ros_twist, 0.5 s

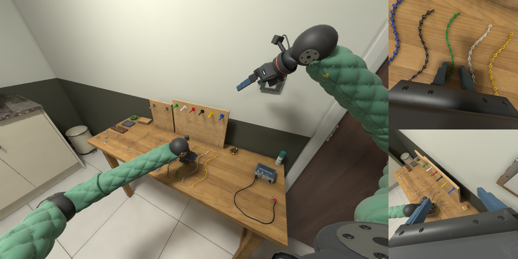R 586 -408 455, 75 13 -65, 21 -98 5, 110. L 660 -164 15, 35 -32 -88, -68 -74 0, 30. Camera 145 -32 607, 78 -24 -57, -30 -95 0

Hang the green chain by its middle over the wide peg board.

right_twist: {linear: {x: 0.000, y: 0.000, z: 0.000}, angular: {x: 0.00, y: 0.00, z: 0.00}}
right_gripper: {position: 0.110}
left_twist: {linear: {x: 0.000, y: 0.000, z: 0.000}, angular: {x: 0.00, y: 0.00, z: 0.00}}
left_gripper: {position: 0.000}
